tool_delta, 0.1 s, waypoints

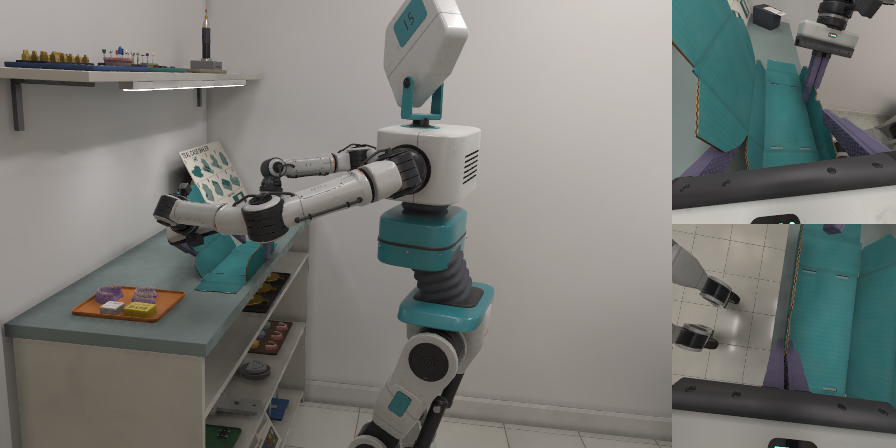R -186 526 1739, -4 94 -34, -99 0 13, 3. L -298 466 1613, 30 54 79, 93 -35 -11, 128. Base. Camera 547, 1 24 97, 100 -4 0

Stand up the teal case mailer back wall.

R499500506499500500497 L482528513506499509500 B500500500
